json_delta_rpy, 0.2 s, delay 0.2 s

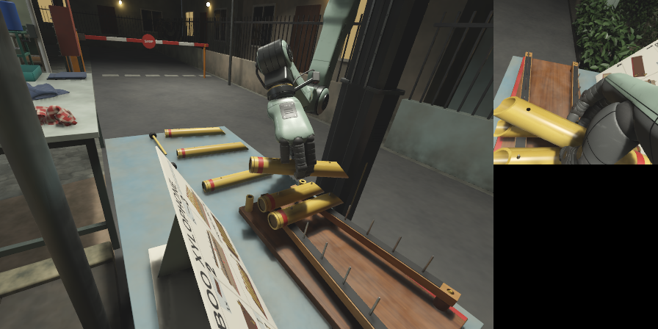R 351 399 194, -24 -4 -97, 13 99 -7, 35, tips 19 28 149, 31 81 150, 8 82 150, -13 52 68. Base. Camera 618 862 463, -24 -85 -48, -97 23 9

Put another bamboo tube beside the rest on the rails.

{"arm": {"position": {"x": -15.8, "y": 34.9, "z": -13.6}, "rotation": {"roll": 0.4, "pitch": 0.9, "yaw": 8.2}, "grip": 0.17}}
